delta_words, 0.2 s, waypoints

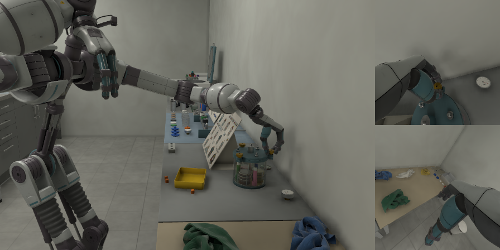R -231 119 902, 0 100 1, 51 1 -86, 119, tips 21 -14 152, 30 130 154, 6 130 155. L 376 449 1387, 1 100 0, -94 1 -34, 17, tips 22 -39 153, 34 -75 154, 9 -77 153. Base. Camera 1417, 0 24 97, 100 -1 0

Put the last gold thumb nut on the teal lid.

R right 1 away 1 tipaway 0t500500500i500500500m500500500 L right 2 down 4 cw 15 close 14t500493499i500503499m500502500 B500499500
